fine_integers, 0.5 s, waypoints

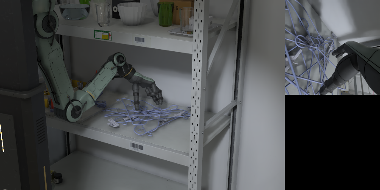R 557 -229 108, -23 -40 -89, 90 -44 -4, 115, tips 19 -11 148, 30 124 150, 8 124 150, -13 49 79. Base. Camera -1274 -1101 901, 84 41 -35, 44 -90 -1
55671,-22937,10803,24138,15176,-6215,11520,1919,-1127,14799,3049,12358,14977,830,12412,14986,-1334,4871,7923,0,0,0

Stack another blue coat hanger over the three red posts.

54906,-24674,6969,24063,15278,-6208,11494,1930,-1132,14821,3037,12320,15050,830,12393,14919,-1332,4865,7857,1,0,-3
